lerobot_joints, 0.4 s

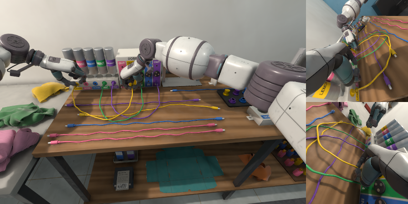R joints 120 22 -85 70 96 -56 -42, 918 52 832, 21 -6 -97, 15 99 -3, 0, tips 25 48 133, 28 67 135, 9 56 78. L joints 118 53 -79 71 129 -64 -81, 891 312 891, 27 -21 -94, -7 97 -24, 5, tips 24 -41 134, 26 -76 136, 8 -55 93. Torso joints 287. Base. Head -5 38. Camera 262 -6 1248, 78 -6 -62, -8 -100 0
{"right_j1.pos": 120.1, "right_j2.pos": 21.8, "right_j3.pos": -84.6, "right_j4.pos": 70.1, "right_j5.pos": 95.8, "right_j6.pos": -56.0, "right_j7.pos": -41.6, "right_grip.pos": 0, "right_thumb_x.pos": 24.5, "right_thumb_y.pos": 48.3, "right_thumb_z.pos": 133.1, "right_index_x.pos": 27.8, "right_index_y.pos": 67.0, "right_index_z.pos": 134.9, "right_middle_x.pos": 8.9, "right_middle_y.pos": 55.9, "right_middle_z.pos": 78.4, "left_j1.pos": 118.1, "left_j2.pos": 52.9, "left_j3.pos": -79.0, "left_j4.pos": 70.9, "left_j5.pos": 129.5, "left_j6.pos": -64.0, "left_j7.pos": -81.4, "left_grip.pos": 4, "left_thumb_x.pos": 24.5, "left_thumb_y.pos": -40.6, "left_thumb_z.pos": 133.6, "left_index_x.pos": 26.3, "left_index_y.pos": -76.4, "left_index_z.pos": 135.7, "left_middle_x.pos": 8.5, "left_middle_y.pos": -54.8, "left_middle_z.pos": 92.8, "t1.pos": 286.9, "forward.pos": 0.0, "left.pos": 0.0, "turn_left.pos": 0.0, "pan.pos": -4.6, "tilt.pos": 38.2}

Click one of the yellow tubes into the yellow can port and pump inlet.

{"right_j1.pos": 119.9, "right_j2.pos": 20.6, "right_j3.pos": -84.0, "right_j4.pos": 67.5, "right_j5.pos": 96.4, "right_j6.pos": -56.5, "right_j7.pos": -43.5, "right_grip.pos": 0, "right_thumb_x.pos": 26.0, "right_thumb_y.pos": 61.8, "right_thumb_z.pos": 125.9, "right_index_x.pos": 30.2, "right_index_y.pos": 54.4, "right_index_z.pos": 127.7, "right_middle_x.pos": 8.9, "right_middle_y.pos": 56.9, "right_middle_z.pos": 75.9, "left_j1.pos": 118.1, "left_j2.pos": 52.9, "left_j3.pos": -79.0, "left_j4.pos": 70.9, "left_j5.pos": 129.5, "left_j6.pos": -64.0, "left_j7.pos": -81.4, "left_grip.pos": 4, "left_thumb_x.pos": 23.8, "left_thumb_y.pos": -41.1, "left_thumb_z.pos": 134.0, "left_index_x.pos": 26.5, "left_index_y.pos": -75.7, "left_index_z.pos": 136.1, "left_middle_x.pos": 8.4, "left_middle_y.pos": -54.7, "left_middle_z.pos": 92.6, "t1.pos": 286.9, "forward.pos": 0.1, "left.pos": 0.0, "turn_left.pos": 0.0, "pan.pos": -4.5, "tilt.pos": 38.2}
